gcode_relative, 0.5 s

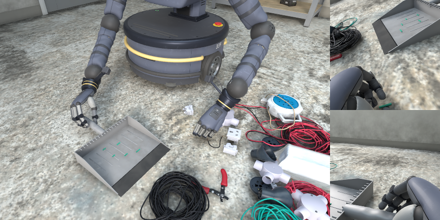R 636 80 53, 25 63 -73, 94 1 33, 22, tips 15 26 125, 21 65 125, 4 60 126, -12 58 122, -28 60 109. L 376 398 6, 2 -34 -94, -100 -6 0, 6, tips 18 -32 106, 18 -62 108, 6 -43 74, -10 -40 66, -21 -39 60. Camera 973 707 628, -62 -49 -62, -63 78 1

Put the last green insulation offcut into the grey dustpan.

T1 G91 G1 X0.0 Y0.0 Z0.0 A0.0 B0.0 C0.0 S3.5
T1 M100 (thumb) 1.1 17.3 -4.7
T1 M100 (index) -0.7 -10.0 -2.5
T1 M100 (middle) -0.1 -2.8 -1.3
T1 M100 (ring) -0.1 -1.5 -0.7
T2 G91 G1 X3.2 Y-0.4 Z-4.5 A0.0 B0.0 C0.0 S5.5
